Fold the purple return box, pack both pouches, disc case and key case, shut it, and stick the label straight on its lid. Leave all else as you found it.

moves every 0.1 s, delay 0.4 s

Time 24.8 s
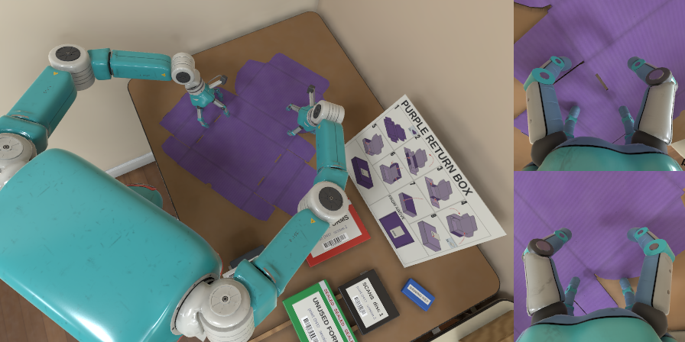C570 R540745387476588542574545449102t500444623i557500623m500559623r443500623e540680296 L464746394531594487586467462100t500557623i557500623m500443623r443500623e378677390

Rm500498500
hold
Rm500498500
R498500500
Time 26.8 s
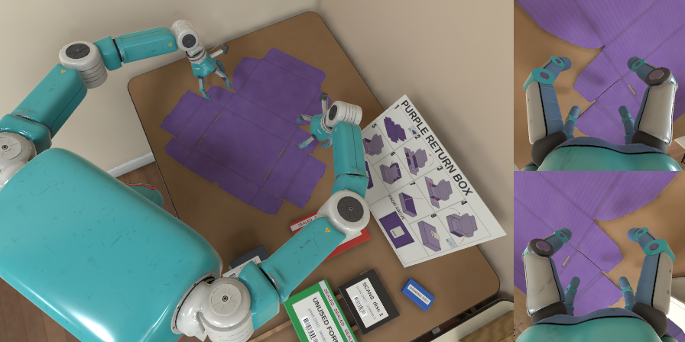C570 R547739370474594522573534440100t500444623i557500623m500557623r443500623e549674289 L465740418531594486586466462101t500557623i557500623m500443623r443500623e387674389

R499512501 L499510501
R499515501500500501500 L500513501
R499513500 L500512501500499500500
R500506500 L500506500
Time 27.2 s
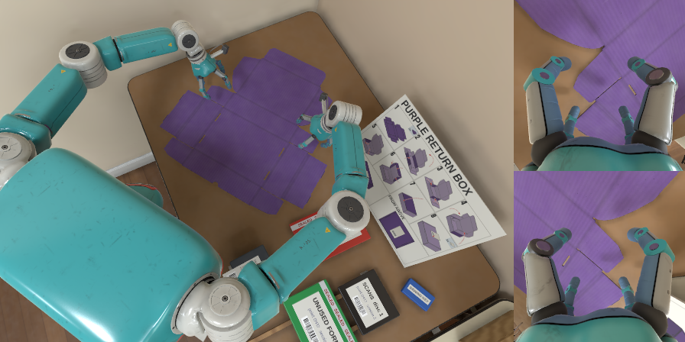C570 R547739370474594522573534440100t500444623i557500623m500557623r443500623e549674289 L465740418531594486586466462101t500557623i557500623m500443623r443500623e387674389

R499501500
hold
hold
L499499499
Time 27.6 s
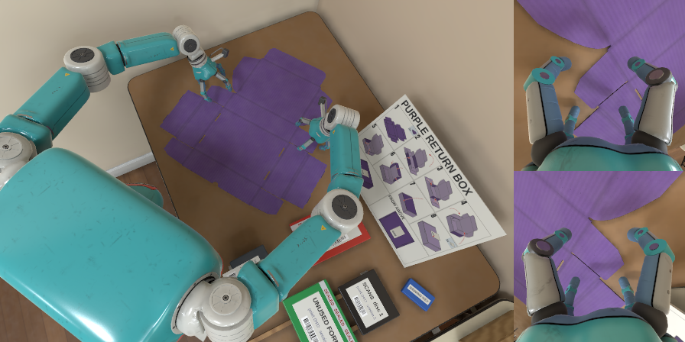C570 R547745371473594522572535440100t500444623i557500623m500557623r443500623e546677290 L465746419532594486586465464101t500557623i557500623m500443623r443500623e389677388

R500499499 L499500499
R500500499 L499501500
R500501499 L500502499
R499502499 L500502499
